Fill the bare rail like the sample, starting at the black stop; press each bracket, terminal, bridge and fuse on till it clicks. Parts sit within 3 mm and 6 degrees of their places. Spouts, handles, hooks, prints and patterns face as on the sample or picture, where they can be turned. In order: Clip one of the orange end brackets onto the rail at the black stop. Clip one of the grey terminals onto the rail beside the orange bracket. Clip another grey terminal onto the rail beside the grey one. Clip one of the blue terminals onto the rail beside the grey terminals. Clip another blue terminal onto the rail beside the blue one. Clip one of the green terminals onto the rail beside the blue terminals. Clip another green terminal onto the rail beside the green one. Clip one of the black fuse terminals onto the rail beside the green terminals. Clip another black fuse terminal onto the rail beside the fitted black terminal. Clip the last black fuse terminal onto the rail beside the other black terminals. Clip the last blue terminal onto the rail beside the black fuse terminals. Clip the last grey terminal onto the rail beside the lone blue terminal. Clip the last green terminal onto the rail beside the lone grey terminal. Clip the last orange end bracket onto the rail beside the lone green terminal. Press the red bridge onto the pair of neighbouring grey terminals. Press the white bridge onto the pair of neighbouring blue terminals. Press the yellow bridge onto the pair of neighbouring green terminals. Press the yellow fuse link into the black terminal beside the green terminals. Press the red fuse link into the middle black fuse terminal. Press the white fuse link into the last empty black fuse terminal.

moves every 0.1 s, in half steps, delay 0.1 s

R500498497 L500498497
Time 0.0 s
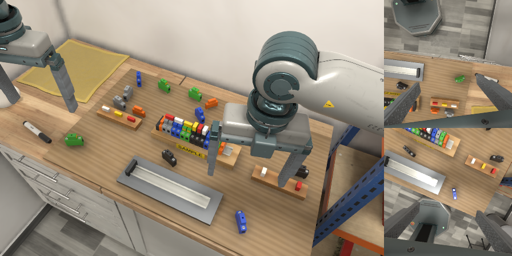C551 R535619315500600500599500484128e611566279 L425612353500600500401500516128e354559308

B502503497
B507511490
B515522480
B522532470
B529540462
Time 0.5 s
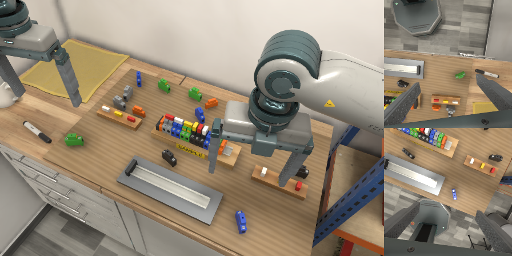C551 R535619316500600500598500480128e609566278 L427611360500600500402500520128e353559315

R495500504 B533546456
B536550452
B537551450
B537550451
B534547454
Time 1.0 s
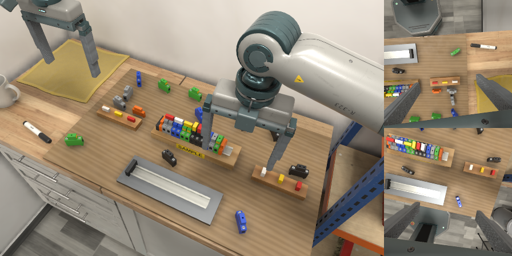C551 R532619329500600500593500464128e599566277 L432612390500600500407500536128e353559356

B530542459
B525535467
B518526475
B511516485
hold
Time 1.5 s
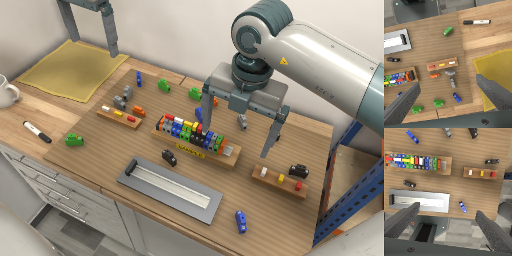C551 R531619338500600500588500452128e591566277 L440613411500600499412500548128e358559390

hold
hold
hold
hold
hold
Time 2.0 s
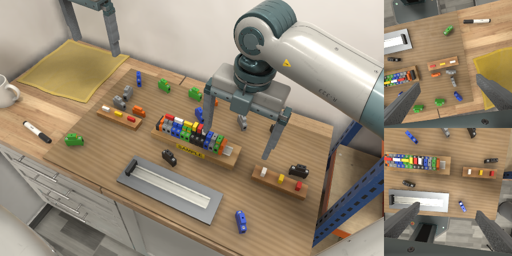C551 R532619336500600500588500452128e591566277 L441612410500600500412500548128e359559392

hold
hold
hold
hold
hold
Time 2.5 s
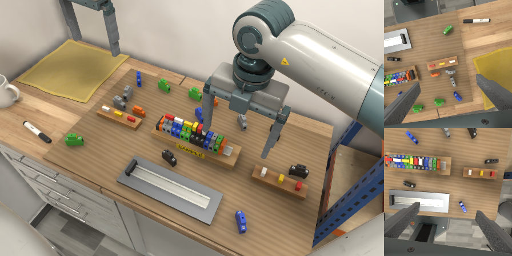C551 R532619337500600500588500452128e591566277 L441612411500600500412500548128e359559392

R491504508500500500460 L493508500
R480508520500500500460 L485522504
R460518540500500500460 L468544509
R441526561500500500460 L454566515
R421538581500498500465 L437590520
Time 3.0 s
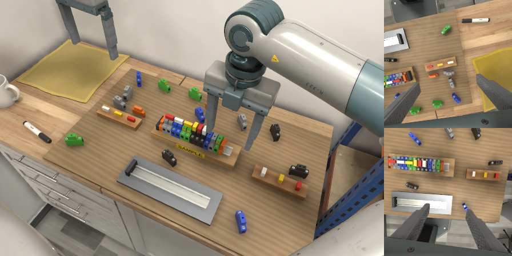C551 R528621342500600500588500452068e589566282 L438617412500600500412500548128e357561392

R410544593e433514612 L426604525e437558490
R404546601e423514615 L421612525e435560486
R404546601503498500500 L422612524e439558484
R404546601 L433604519e451552485
R405546599503498500500 L446594515
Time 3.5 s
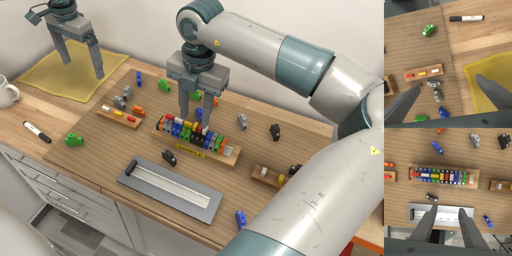C551 R508631363500600499588499453048e574569306 L422641418500600500412500548128e343574390

R406548602502498501500 L466570509
R406546602 L480548503
R406548602503496500500 L493524500
R407546600
R406546602
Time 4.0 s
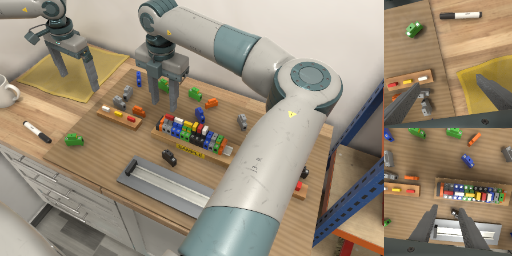C551 R487642386500600499589499455048e552575327 L415654420500600500412500548128e337581388

R406548602504498501500
R409558597
R418572589504498501500
R439584567503498500500
R461590546
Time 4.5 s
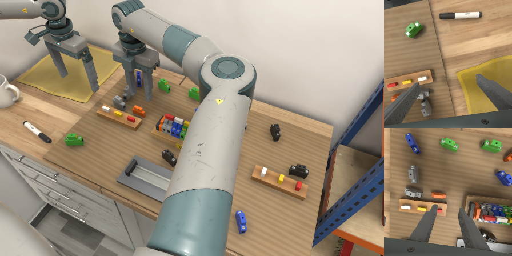C551 R466655407500600499590499456048e523584340 L415654420500600500412500548128e337581387

R480576523
R493556510
R499528502
R501512498
hold
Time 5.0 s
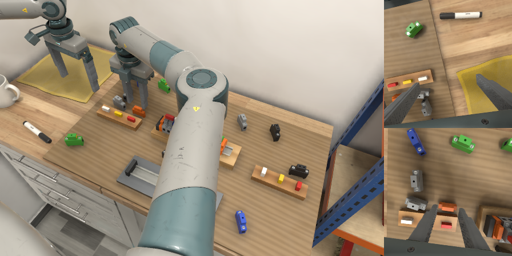C551 R462669412500600500590499456048e512594343 L415654420500600500412500548128e337581388

hold
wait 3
R502496494 L501496496
R502494494 L502494494
R502494494
hold
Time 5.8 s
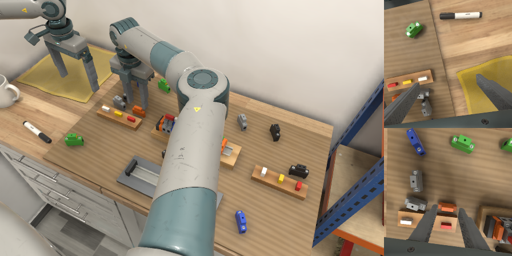C551 R462669412500600500590500456048e513594343 L415654420500600500412500548128e337581388

R501498496
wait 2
R500512497
R498526496
R498534496500498500500
R500532497
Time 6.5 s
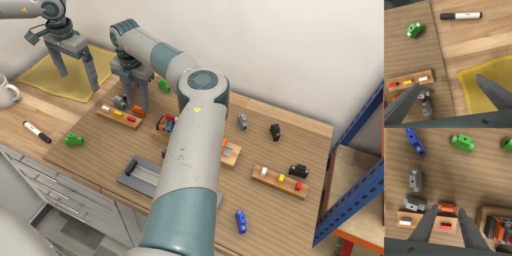C551 R462671412500600500590500456048e513595343 L415653419500600500412500548128e337581388

R501524496
R501514496500500500460
R501504496502500501460
R501498498502500501461
hold
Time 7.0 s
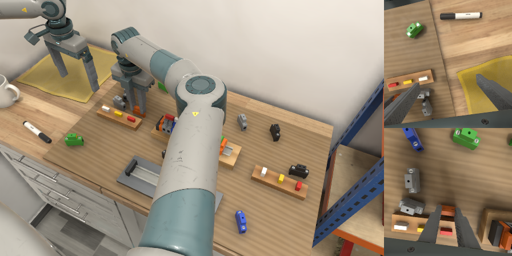C551 R462676412500600500590500457029e512598343 L415653419500600500412500548128e337581388

hold
hold
R501496496
R501484496500502500500
R500466493500506500500
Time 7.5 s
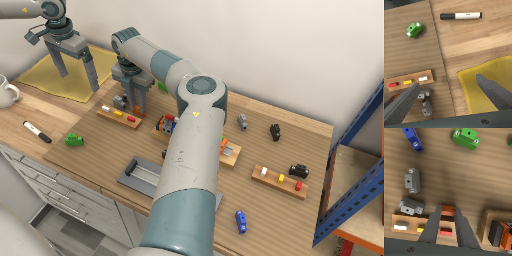C551 R462676412500600500590500457029e513598343 L415653420500600500412500548128e337581388

R504438478500520500500
R505422456500538500500 L502498497500498500460
R510428430500556500500 L511500498500490500460
R515448411500570500500 L521504498500476500460
R516466399499578502500e575464477 L528506499500456500460
